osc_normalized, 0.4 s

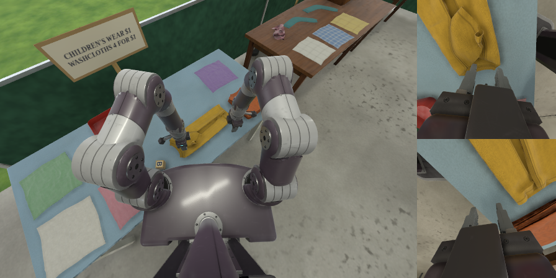R 423 -159 104, 5 0 -100, 98 19 5, 44. L 319 126 102, 3 -1 -100, -98 -18 -3, 44. Base. Camera 2 -2 845, 42 -1 -91, -3 -100 0

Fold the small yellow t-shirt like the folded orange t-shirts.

[-0.242, 0.452, -0.006, 0.029, 0.005, -0.323, 0.12, 0.116, 0.131, -0.012, -0.024, 0.031, -0.290, 0.10, 0.000, 0.000, 0.000]
